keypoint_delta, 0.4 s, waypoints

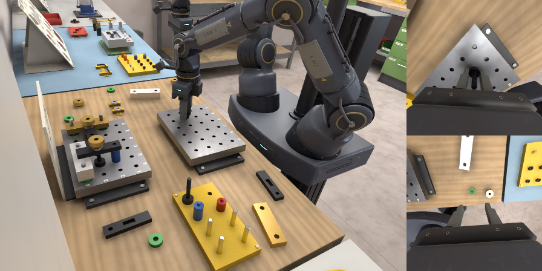R -61 368 1078, 0 100 0, -47 0 88, 50. L -18 475 793, 1 100 0, 37 0 93, 25. Base. Camera 540, 5 57 82, 100 -8 0

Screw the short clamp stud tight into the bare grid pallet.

R500500500499500500499500500 L500502501501499462495499533 B500500500
